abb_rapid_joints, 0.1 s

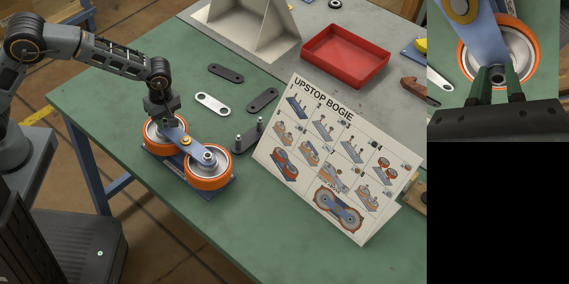R joints 75 29 95 0 56 -116, 183 -469 123, 0 -1 -100, -66 76 -1, 24. Torso joints 505. Base. Camera -773 -741 1229, 63 8 -78, 13 -99 0
MoveAbsJ [75.1,28.7,94.7,-0.4,56.0,-115.8], vmax, fine, tool0;
g_MoveTo 23.7;
Set_torso [505.4];
Set_base [0.0,0.0,0.0];

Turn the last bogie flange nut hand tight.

MoveAbsJ [75.0,28.7,94.8,-0.7,56.2,-89.6], vmax, fine, tool0;
g_MoveTo 19.7;
Set_base [-0.3,0.0,0.0];
